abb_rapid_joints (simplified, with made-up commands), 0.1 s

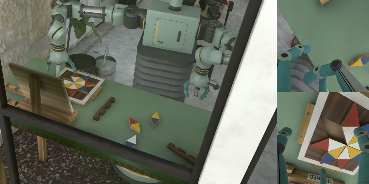R joints 67 89 -70 109 -125 108 92, 334 -510 65, -1 2 -100, 28 96 1, 142, tips 0 -82 146, 71 41 147, -71 41 147. L joints 91 45 -86 128 -123 114 45, 369 178 108, 0 0 -100, 100 -2 0, 54, tips 0 -29 102, 33 -19 146, -33 -19 146. Torso joints 308. Base. Camera 1629 25 989, -81 -8 -58, -18 98 12
T_ROB_R: MoveAbsJ [67.2,88.6,-69.8,109.0,-124.5,107.8,92.0], v10, fine, tool0;
T_ROB_R: g_MoveTo 142.1;
T_ROB_R: Set_thumb [0.0,-81.6,146.4];
T_ROB_R: Set_index [70.6,41.0,146.9];
T_ROB_R: Set_middle [-71.0,41.2,147.1];
T_ROB_L: MoveAbsJ [91.4,44.5,-86.2,128.1,-123.4,114.1,44.7], v10, fine, tool0;
T_ROB_L: g_MoveTo 54.0;
T_ROB_L: Set_thumb [0.0,-28.9,102.4];
T_ROB_L: Set_index [32.7,-18.9,146.5];
T_ROB_L: Set_middle [-33.1,-19.2,146.4];
Set_torso [308.2];
Set_base [0.0,0.0,0.0];

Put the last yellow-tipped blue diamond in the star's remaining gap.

T_ROB_R: MoveAbsJ [67.3,87.7,-69.6,110.1,-125.0,108.3,89.7], v50, fine, tool0;
T_ROB_R: g_MoveTo 125.5;
T_ROB_R: Set_thumb [0.0,-69.2,146.6];
T_ROB_R: Set_index [60.6,35.0,145.9];
T_ROB_R: Set_middle [-61.0,35.2,146.1];
T_ROB_L: g_MoveTo 54.1;
T_ROB_L: Set_thumb [0.0,-28.3,102.1];
T_ROB_L: Set_middle [-33.1,-18.9,146.3];
Set_base [0.0,-0.1,0.0];
